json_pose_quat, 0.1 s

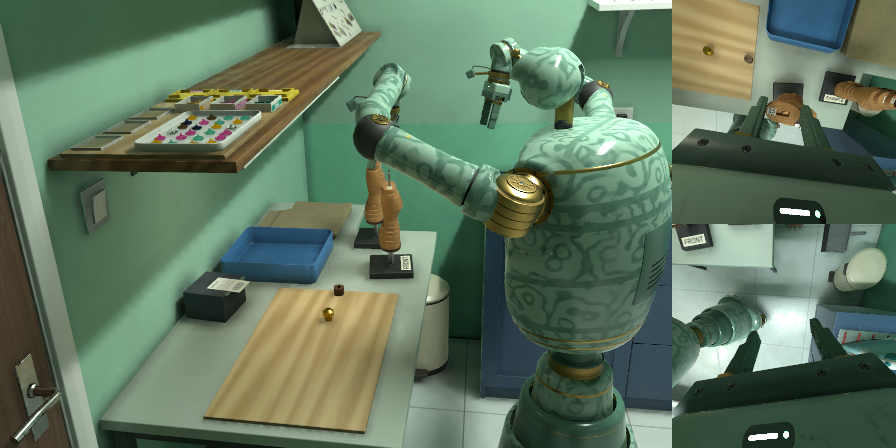R 481 -434 322, 11 23 -97, 70 -71 -9, 70. L 535 70 328, 22 12 -97, 44 -90 -1, 45. Base. Camera -478 1397 843, 61 -70 -38, -77 -64 -5
{"right": {"position": [0.481, -0.434, 0.322], "rotation": [0.085, -0.920, -0.370, -0.097], "gripper": 0.070}, "left": {"position": [0.535, 0.070, 0.328], "rotation": [0.033, -0.967, -0.221, -0.121], "gripper": 0.045}, "base": [0.000, 0.000, 0.000]}

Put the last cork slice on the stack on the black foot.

{"right": {"position": [0.481, -0.435, 0.322]}, "left": {"position": [0.530, 0.035, 0.335], "rotation": [0.042, -0.946, -0.296, -0.127], "gripper": 0.040}}
